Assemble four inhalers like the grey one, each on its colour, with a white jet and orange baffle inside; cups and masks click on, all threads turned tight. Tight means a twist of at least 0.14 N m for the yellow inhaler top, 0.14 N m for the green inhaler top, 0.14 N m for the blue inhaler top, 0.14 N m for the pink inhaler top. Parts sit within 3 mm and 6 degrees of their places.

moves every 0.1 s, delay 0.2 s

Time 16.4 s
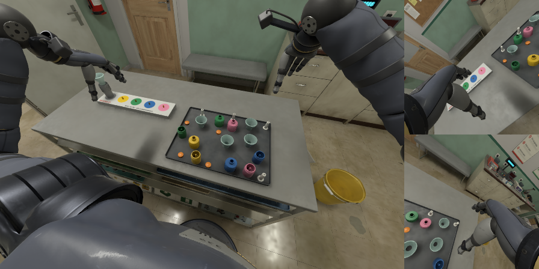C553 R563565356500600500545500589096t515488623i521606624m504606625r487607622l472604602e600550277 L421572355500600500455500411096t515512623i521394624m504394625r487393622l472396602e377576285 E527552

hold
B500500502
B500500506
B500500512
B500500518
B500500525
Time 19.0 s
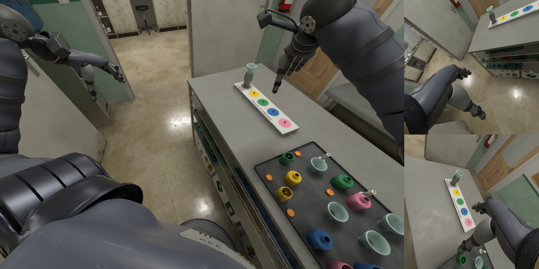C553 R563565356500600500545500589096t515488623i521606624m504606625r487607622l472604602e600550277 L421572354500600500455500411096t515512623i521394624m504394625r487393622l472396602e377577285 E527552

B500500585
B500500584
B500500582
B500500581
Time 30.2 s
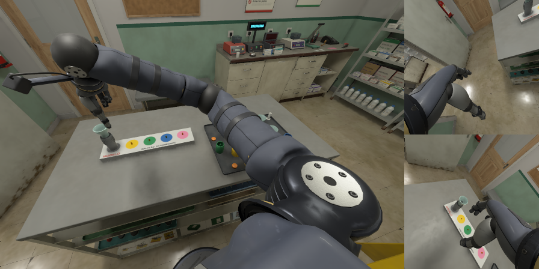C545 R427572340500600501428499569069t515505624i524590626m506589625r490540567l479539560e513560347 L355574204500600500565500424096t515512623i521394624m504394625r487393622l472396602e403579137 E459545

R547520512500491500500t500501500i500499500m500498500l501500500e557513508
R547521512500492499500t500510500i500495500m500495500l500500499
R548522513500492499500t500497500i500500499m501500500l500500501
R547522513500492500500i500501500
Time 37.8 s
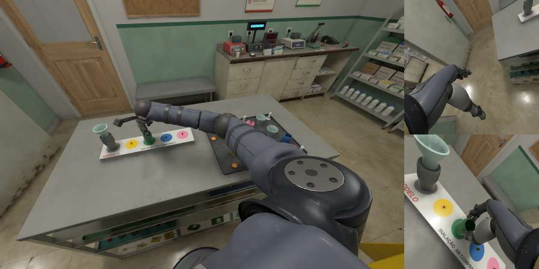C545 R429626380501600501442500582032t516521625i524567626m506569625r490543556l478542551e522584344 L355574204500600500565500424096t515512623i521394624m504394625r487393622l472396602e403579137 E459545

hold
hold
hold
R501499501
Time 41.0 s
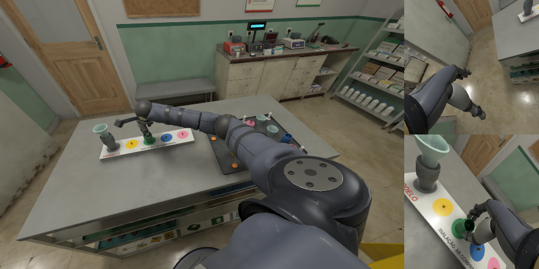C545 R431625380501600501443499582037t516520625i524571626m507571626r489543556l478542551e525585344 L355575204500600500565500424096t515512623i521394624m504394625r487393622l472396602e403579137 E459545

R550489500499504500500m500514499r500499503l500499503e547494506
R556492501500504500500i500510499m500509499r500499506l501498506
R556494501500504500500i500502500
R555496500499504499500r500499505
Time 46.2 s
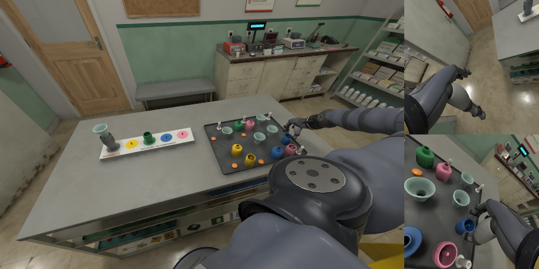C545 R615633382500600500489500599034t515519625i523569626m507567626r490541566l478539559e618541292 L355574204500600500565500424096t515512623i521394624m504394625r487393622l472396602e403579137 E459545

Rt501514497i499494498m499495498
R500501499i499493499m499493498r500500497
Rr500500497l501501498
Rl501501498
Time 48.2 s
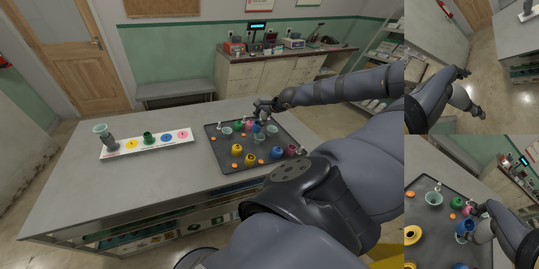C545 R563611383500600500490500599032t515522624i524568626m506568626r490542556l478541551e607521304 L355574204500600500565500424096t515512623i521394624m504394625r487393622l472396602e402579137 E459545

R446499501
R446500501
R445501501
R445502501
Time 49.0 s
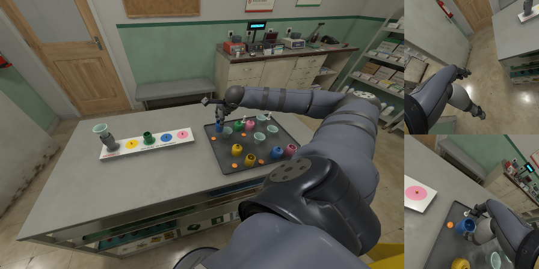C545 R517611384500600500490500599032t515522624i524568626m506568626r490542556l478541551e595562330 L355574204500600500565500424096t515512623i521394624m504394625r487393622l472396602e403579137 E459545

R445504501
R445506500
R445506501
R446507501
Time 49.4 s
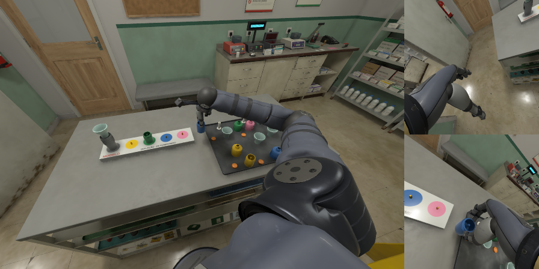C545 R493613385500600500491501600032t515522624i524568626m506568626r490542556l478541551e573581340 L355574204500600500565500424096t515512623i521394624m504394625r487393622l472396602e403579137 E459545

R446507501
R446508500501500501500
R448510500
R453511501
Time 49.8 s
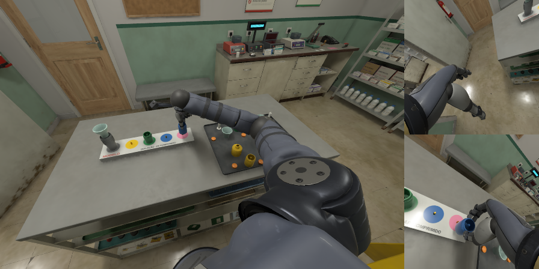C545 R470616385500600500490500600031t515522624i524568626m506568626r490542556l478541551e549588344 L355574204500600500565500424096t515512623i521394624m504394625r487393622l472396602e403579137 E459545

R462510501
R475508500
R487506500e488499500
R495504500
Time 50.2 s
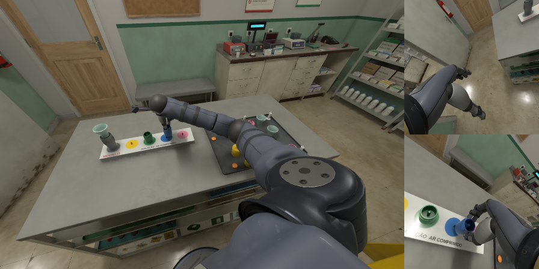C545 R453621386500600500490500600031t515522624i524568626m506568626r490542556l478541551e533590343 L355574204500600500565500424096t515512623i521394624m504394625r487393622l472396602e403579137 E459545

R498502500
R499501500
hold
hold
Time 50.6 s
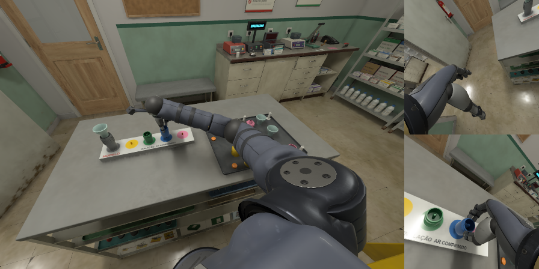C545 R451622386500600500490500600031t515522624i524568626m506568626r490542556l478541551e532590343 L355574204500600500565500424096t515512623i521394624m504394625r487393622l472396602e403579137 E459545

hold
hold
hold
R501503500501500500500
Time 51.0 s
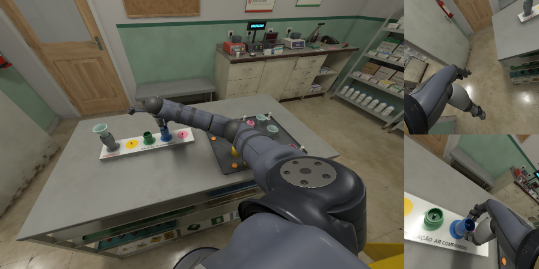C545 R451622386500600500490500600031t515522624i524568626m506568626r490542556l478541551e532590343 L355574204500600500565500424096t515512623i521394624m504394625r487393622l472396602e403579137 E459545

R501506500502500500500
R501506500
R500505500
R500506500
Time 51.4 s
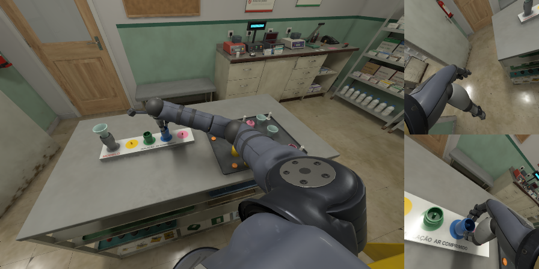C545 R452624386500600502490498600031t515522624i524568626m506568626r490542556l478541551e533591343 L355574204500600500565500424096t515512623i521394624m504394625r487393622l472396602e403579137 E459545

R500507500t500512498i499492498m501493497r500501499l500500499
hold
hold
hold
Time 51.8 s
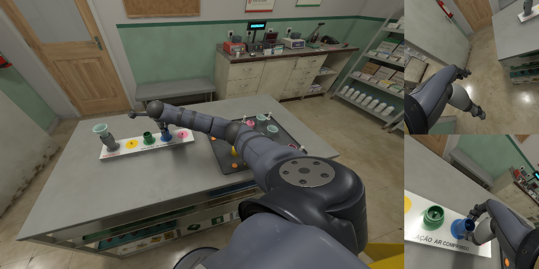C545 R452626386500600502490498600032t515521624i524567625m507568625r490543555l478542551e533592342 L355574204500600500565500424096t515512623i521394624m504394625r487393622l472396602e403579137 E459545

hold
hold
hold
hold
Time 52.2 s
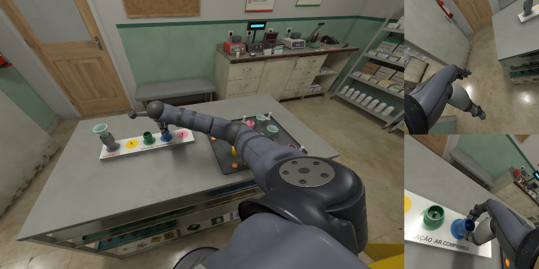C545 R452626386500600502490498600032t514521624i524567625m507568625r490543555l478541551e533592342 L355574204500600500565500424096t515512623i521394624m504394625r487393622l472396602e403579137 E459545

R500503500t503522495i498489497m499489496r500500501l501500501
R500507500t505534489i498483495m499484493
R500511500t505538487i498481494m499482492
R501513500t505538486i498480493m499481491
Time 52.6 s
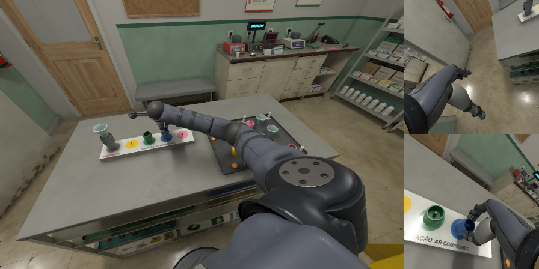C545 R452627386499600502490498600031t515522624i523567625m507568625r490543556l478541551e533592342 L355574204500600500565500424096t515512623i521394624m504394625r487393622l472396602e403579137 E459545

R501516500m499481492
R500519500
R500521500t505538486i497482494m499482493l500500499
R500521500
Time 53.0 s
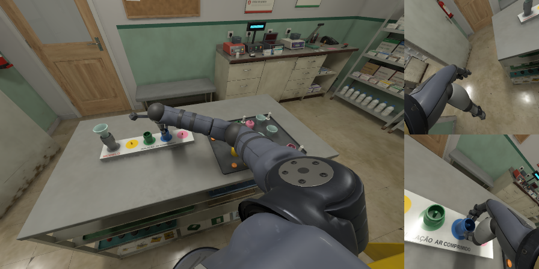C545 R451628388498600504491496600030t514522624i525566625m507567625r490543556l478542551e532593343 L355574204500600500565500424096t515512623i521394624m504394625r487393622l472396602e402579138 E459545

R500521500498500498500
hold
hold
R500513500
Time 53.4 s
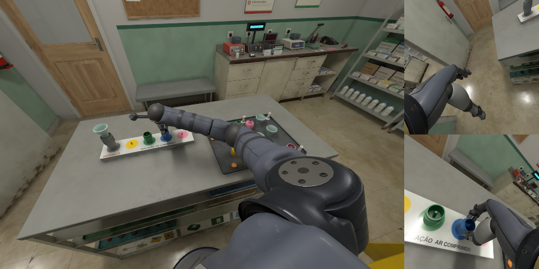C545 R451628388499600504491496600030t514522624i525566625m507568625r490543556l478541551e532593343 L355574205500600500565500424096t515512623i521394624m504394625r487393622l472396602e402579138 E459545

R500505500
R500500500
R500495500
R500495500
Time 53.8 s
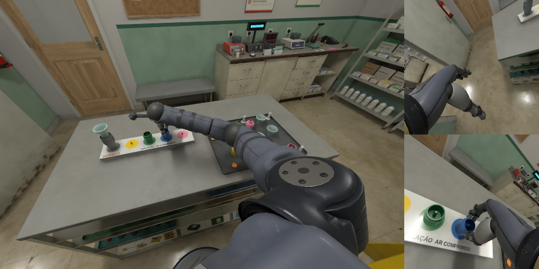C545 R452628386500600502491498600030t514522624i525567625m507568625r490543556l478541551e532592342 L355574204500600500565500424096t515512623i521394624m504394625r487393622l472396602e403579137 E459545

R500495500
hold
hold
R501497500t502520495i498490497m499490496
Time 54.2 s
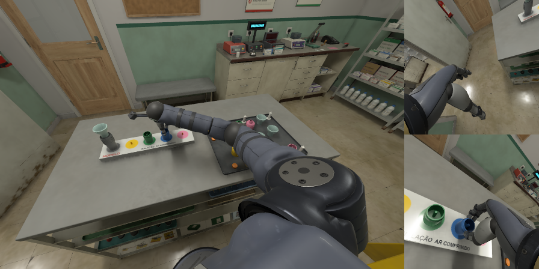C545 R452627386500600502491498600030t514522624i525567625m507568626r490543556l478541551e532592342 L355574204500600500565500424096t515512623i521394624m504394625r487393622l472396602e403579136 E459545

R501499500t500501500i500500501m500501500
R500499500t500499500i500502500m500502500
R502498500t500498500i500503500m500503500
R511494498500499500500t500497499i500503499m500504500
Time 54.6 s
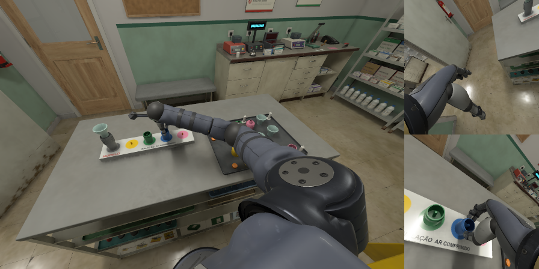C545 R452627386500600502491498600033t514520625i525568626m507569626r490543556l478541551e533592342 L355574204500600500565500424096t515512623i521394624m504394625r487393622l472396602e403579137 E459545

R524491496500498500500t500494500i500508500m500508500r500499502l500499501e526495504
R539491494500497500500t501487500i499515500m500515500r500498504l501498505e542493503
R550493493499496500500i499515500m500514499l500499504
R555494492499495500500r500497504l500499503
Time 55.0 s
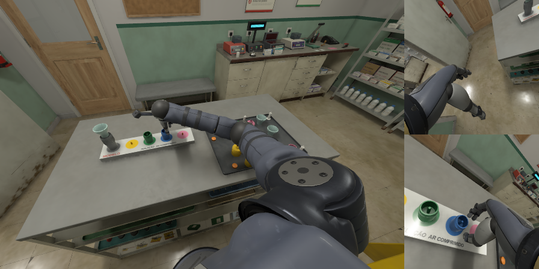C545 R461624385500600503488497599048t514514625i525577626m507577626r490542558l478540552e543591343 L355575204500600500565500424096t515512623i521394624m504394625r487393622l472396602e403579137 E459545

R555496491499495499500t500498500i500503500r500499505l500499504
R555497492499495499500m499501500l501499504
R554497492499495500500r500501503l501500504
R555497492500496500500r500500502
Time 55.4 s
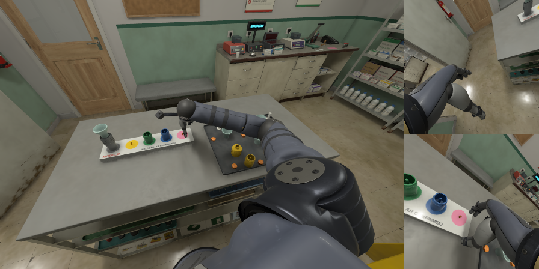C545 R484622381500600502481498598064t515507625i524586626m507586625r490540564l478539557e568586340 L355575204500600500565500424096t515512623i521394624m504394625r487393622l472396602e403579137 E459545

R555498492500496500500
R555499493499495500500
R555499493499495500500
R555498492499496500500
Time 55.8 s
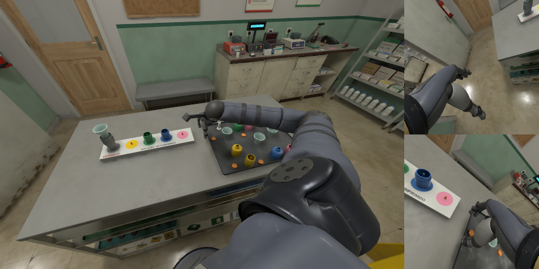C545 R508621378500600502474498597064t515507625i524586626m506587625r490540566l479539559e593568331 L355575204500600500565500424096t515512623i521394624m504394625r487393622l472396602e403579137 E459545

R555498492499496499500e526427468
R555499492500495500500
R555499493500495500500
R555500492499495500500
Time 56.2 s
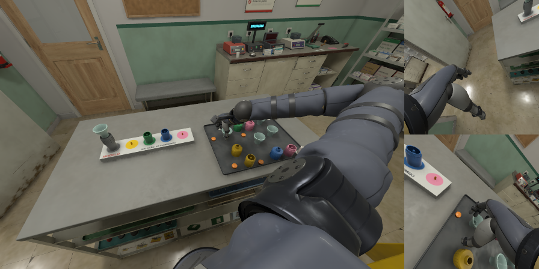C545 R535621374500600501467499594064t515507625i524586626m506587625r490540566l479539559e605537318 L355575204500600500565500424096t515512623i521394624m504394625r487393622l472396602e403579137 E459545

R555500493500496500500
R555501493500496500500
R555501492499495500500
R555501492499495500500
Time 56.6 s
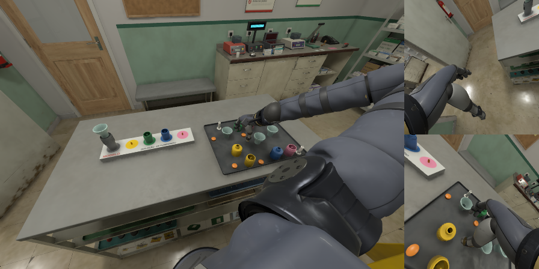C545 R555621371500600501462499592064t515507625i524586626m506587625r490540566l479539559e606519305 L355574204500600500565500424096t515512623i521394624m504394625r487393622l472396602e403579137 E459545

R554502493500495500500
R554503493500495500500
R554503492499496500500
R555503492499496499500
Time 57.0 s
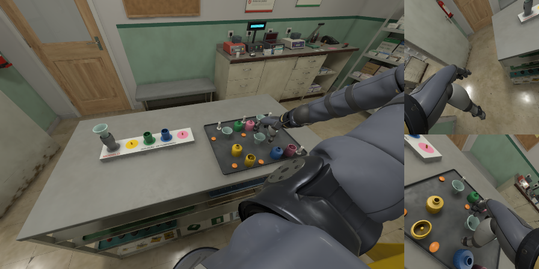C545 R579622367499600501455499589064t515507625i524586626m506587625r490540566l479539559e604511300 L355574204500600500565500424096t515512623i521394624m504394625r487393622l472396602e403579137 E459545

R554505492500495499500
R550506493500495500500
R544507494500496500500
R533508495
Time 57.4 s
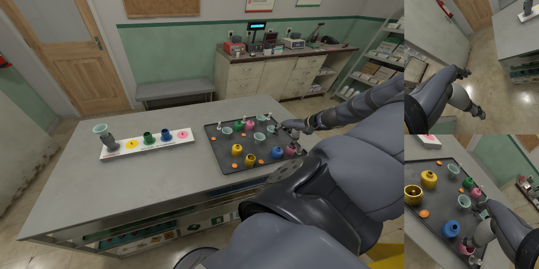C545 R604624364500600500448500586064t515507625i524586626m506587625r490540566l479539559e604512300 L355574204500600500565500424096t515512623i521394624m504394625r487393622l472396602e403579137 E459545

R520508497499499500500
R509505499499499500500
hold
hold
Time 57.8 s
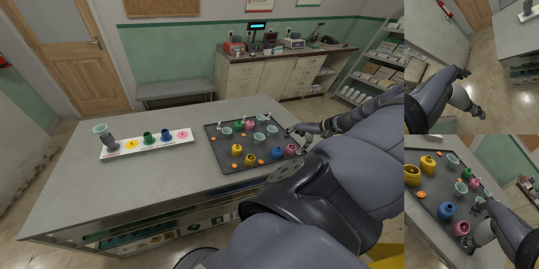C545 R612626362500600500446500584064t515507625i524586626m506587625r490540566l479539559e605516302 L355574204500600500565500424096t515512623i521394624m504394625r487393622l472396602e403579137 E459545

hold
hold
R499506500t500503500i499497500m500496500
R498512499t500504500m500495500
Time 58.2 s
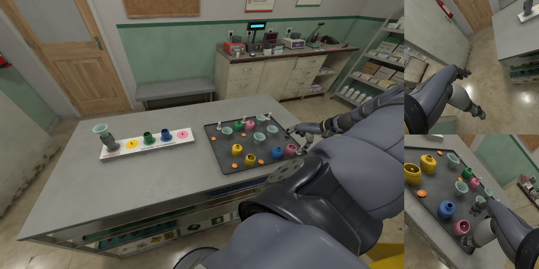C545 R612626363500600500446500584064t515507625i524586626m506587625r490540566l479539559e605516302 L355574204500600500565500424096t515512623i521394624m504394625r487393622l472396602e403579137 E459545

R498514500i500497500m500495500
R500512500t500504500i500496500m500495500
R500510500t500504500m500495500
R500507500t500504500i500496500m500495500
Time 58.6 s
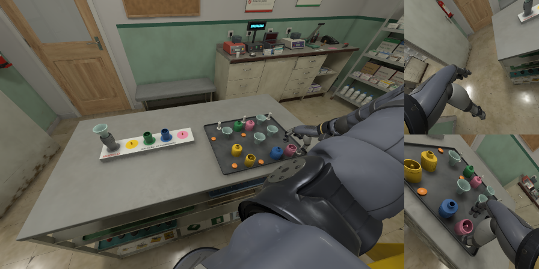C545 R611632362500600500446500584056t515511625i524582626m506581625r490540566l479539559e607520303 L355574204500600500565500424096t515512623i521394624m504394625r487393622l472396602e403579137 E459545

Rt500504500i500495500m500495500
Rt500504500i500495500m500495500
Rt500504500i500494500m500495500
Rt500504500i500494500m500495500
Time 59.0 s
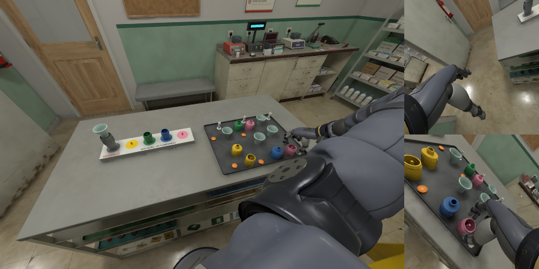C545 R611634362500600500446500584045t515516625i524577626m506575625r490540566l479539559e607521303 L355574204500600500565500424096t515512623i521394624m504394625r487393622l472396602e403579137 E459545

Rt500504500i500493500m500495500
Rt500505500i500493500m500495500
Rt500505500i500493500m500495500
Rt500501500i500498500m500499500
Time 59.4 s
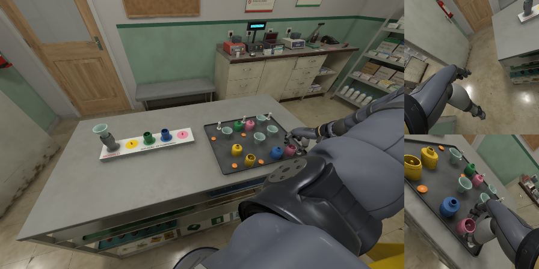C545 R611633362500600500446500584035t515520625i524569626m506569626r490540566l479539559e607521303 L355574204500600500565500424096t515512623i521394624m504394625r487393622l472396602e403579137 E459545

R500498500t500506499i500497499m500498499
R499486500t501511498i499496498m500497498r500501498l500500498
R495471501500501500500t501514497i499494498m500495498r500500497
R482462504500503500500l501500497
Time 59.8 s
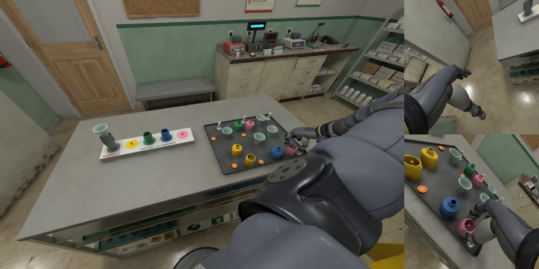C545 R611631362500600500446500584033t515520625i524568626m506568625r490540565l479539559e607519303 L355574204500600500565500424096t515512623i521394624m504394625r487393622l472396602e403579137 E459545

R468461506500504500500i499492498m500493498r500500497
R457467508500505500500r500500497l501501498
R451476511500506500500l500500498
R448484512500507500500r500500497l500500498
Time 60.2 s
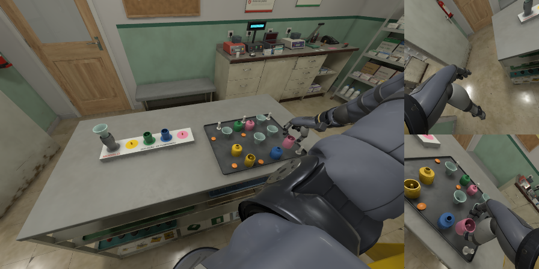C545 R599616365500600500451500587032t515521624i524568625m506568625r491540562l479540556e600506300 L355575204500600500565500424096t515512623i521394624m504394625r487393622l472396602e403579137 E459545

R447488512500508501500
R446491511501507501500i499493499r500500497l500501498
R445494511501507500500
R445496511500507500500
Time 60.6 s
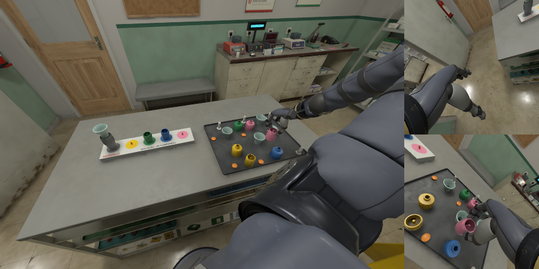C545 R577610370500600500461500592032t515521624i524567625m506568625r491540559l479540554e595500300 L355574204500600500565500424096t515512623i521394624m504394625r487393622l472396602e403579137 E459545

R445498512500507501500t502513498r499501499l500501498
R445499512500508501500e499514521
R445500512500508500500e497518527
R446502512500507500500r500502499l500501499e495523532
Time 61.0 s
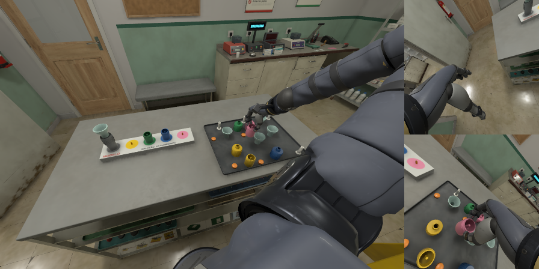C545 R553609375500600500471500596032t515521625i524567626m506568625r490540557l479541552e593504307 L355574204500600500565500424096t515512623i521394624m504394625r487393622l472396602e403579137 E459545

R445503512501507500500e494529535
R446503512501507500500e490533537
R447503512501507501500e484530537
R450503512501507501500e473521536
